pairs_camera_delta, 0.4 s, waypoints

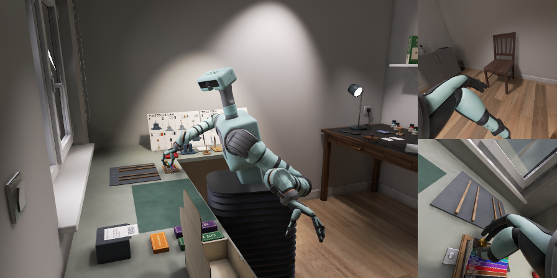R -250 158 1909, -4 97 23, -99 -8 14, 23, tips 12 22 105, 20 57 105, 5 57 106. L 296 303 967, -16 93 -33, -94 -4 34, 81, tips 13 10 103, 18 -89 104, 3 -90 105. Base. Camera 649, -2 -97 -24

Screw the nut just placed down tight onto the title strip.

R: position x=+1 y=+0 z=+1 rotation rx=+0.8 ry=-23.6 rz=-5.6 grip=-1 thumb thumb_x=+1 thumb_y=+1 thumb_z=+0 index index_x=+0 index_y=+0 index_z=+0 middle middle_x=+0 middle_y=+1 middle_z=+0 | L: position x=+0 y=+0 z=+0 thumb thumb_x=+0 thumb_y=+0 thumb_z=+0 index index_x=+0 index_y=+0 index_z=+0 middle middle_x=+0 middle_y=+0 middle_z=+0 | base forward=+0 left=+0 turn_left=+0.0
